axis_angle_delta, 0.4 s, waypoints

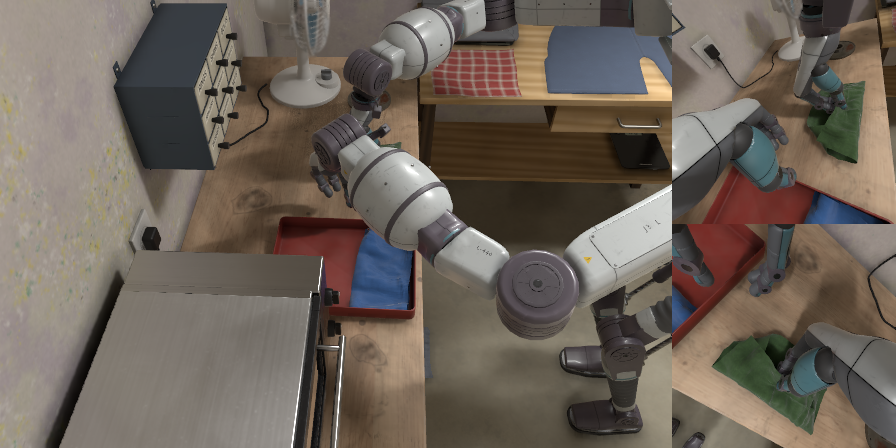R 742 -127 860, -53 -4 -85, 84 4 -53, 0, tips 21 51 154, 32 64 155, 6 63 154. L 813 30 907, -21 1 -98, -65 75 15, 45, tips 21 -26 153, 30 -91 155, 6 -91 155. Base. Camera 700 984 1855, 9 -67 -74, -100 -9 -4

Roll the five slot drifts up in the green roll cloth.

right position: -0.1 -0.1 0.5; rotation: 0.25 -0.95 -0.20 2.6; thumb: 0.3 2.5 -1.0; index: -0.3 -1.7 -0.8; middle: 0.1 -0.7 -0.4
left position: 0.0 0.0 0.0; gripper: 4.5; thumb: 0.0 0.0 0.0; index: 0.0 0.0 0.0; middle: 0.0 0.0 0.0
base: 0.0 0.0 0.0
